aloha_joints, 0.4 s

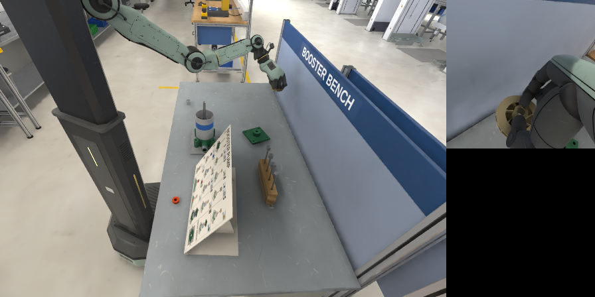R joints 40 47 55 -37 -81 89, 598 -583 234, 26 -20 -94, -55 -84 3, 7, tips 23 37 128, 24 72 131, 8 54 76, -14 51 67. Torso joints 760. Base. Camera -569 -734 808, 68 26 -68, 40 -92 4
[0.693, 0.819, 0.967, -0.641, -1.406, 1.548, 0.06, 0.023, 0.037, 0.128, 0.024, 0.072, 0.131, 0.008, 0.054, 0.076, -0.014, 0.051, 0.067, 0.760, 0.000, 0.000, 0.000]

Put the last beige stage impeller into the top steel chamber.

[0.693, 0.818, 0.954, -0.642, -1.394, 1.556, 0.00, 0.022, 0.041, 0.127, 0.025, 0.068, 0.128, 0.008, 0.053, 0.076, -0.014, 0.051, 0.067, 0.805, 0.000, 0.000, 0.000]
